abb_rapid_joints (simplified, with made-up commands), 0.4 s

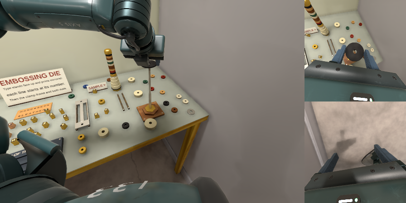R joints 2 21 -128 21 11 2 -120, -32 -372 320, -19 -5 -98, -81 58 13, 110. L joints 126 47 -104 124 -108 86 89, 482 191 1093, 69 16 -71, 23 -97 0, 55. Torso joints 339. Base. Head 21 42. Camera 107 30 1274, 69 27 -67, 36 -93 0
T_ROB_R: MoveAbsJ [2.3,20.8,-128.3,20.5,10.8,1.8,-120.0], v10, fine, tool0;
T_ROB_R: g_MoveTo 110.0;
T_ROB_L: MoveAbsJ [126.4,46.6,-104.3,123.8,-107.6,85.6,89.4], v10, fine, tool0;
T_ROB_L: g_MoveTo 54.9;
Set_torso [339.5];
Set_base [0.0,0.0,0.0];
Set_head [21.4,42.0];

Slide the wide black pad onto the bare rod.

T_ROB_L: MoveAbsJ [125.0,46.7,-105.0,122.0,-109.4,84.2,88.1], v40, fine, tool0;
T_ROB_L: g_MoveTo 46.6;
Set_base [-0.2,-0.1,0.0];
Set_head [21.3,41.9];
